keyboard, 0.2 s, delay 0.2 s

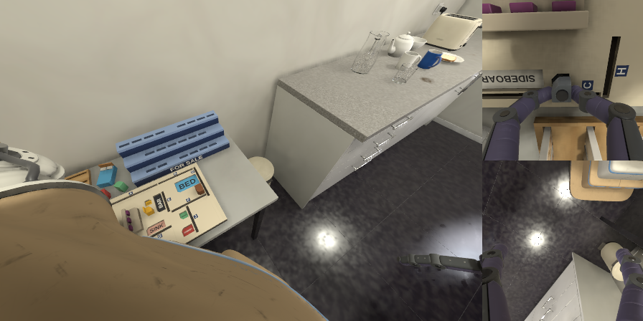R 393 383 14, 0 100 0, -88 0 48, 126, tips 0 -74 146, 0 74 147. L -470 621 138, -5 100 -2, 53 1 -85, 15, tips 0 15 145, 0 -17 146. Base. Head 29 52. Camera 663, 0 79 62, 100 0 0

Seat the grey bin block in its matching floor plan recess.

L> w1 x15
